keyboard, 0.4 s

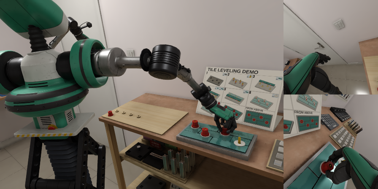R 325 505 805, 1 100 0, 89 0 -46, 18, tips 14 31 123, 23 65 125, 6 62 124, -11 42 56, -22 42 51. L -381 118 1343, 0 100 0, -18 0 -98, 96, tips 15 12 123, 21 -106 124, 4 -106 125, -13 -107 122, -28 -104 102. Base. Camera 1412, -4 33 94, 99 13 0

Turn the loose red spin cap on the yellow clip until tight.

R> e6 x15
